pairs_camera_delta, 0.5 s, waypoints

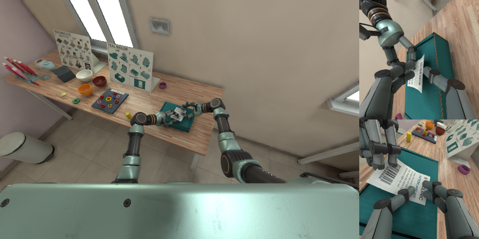R 25 -57 805, -79 7 61, 11 -96 25, 14, tips 0 -17 146, 12 15 146, -12 15 146. L -26 -8 752, 77 -6 64, -27 88 40, 15, tips 0 16 145, 12 -16 146, -12 -16 147. Base. Head 0 57. Camera 738, 0 -54 -84

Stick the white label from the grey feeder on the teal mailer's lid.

R: position x=-7 y=-1 z=-5 rotation rx=+2.0 ry=+1.4 rz=-0.7 grip=+6 thumb thumb_x=+0 thumb_y=-6 thumb_z=+1 index index_x=+0 index_y=+1 index_z=+0 middle middle_x=+0 middle_y=+0 middle_z=+0 | L: position x=+6 y=+2 z=+1 rotation rx=-0.1 ry=+0.0 rz=+0.0 grip=+1 thumb thumb_x=+0 thumb_y=+0 thumb_z=-1 index index_x=+0 index_y=+0 index_z=+0 middle middle_x=+0 middle_y=+0 middle_z=+0 | base forward=+0 left=+0 turn_left=+0.0
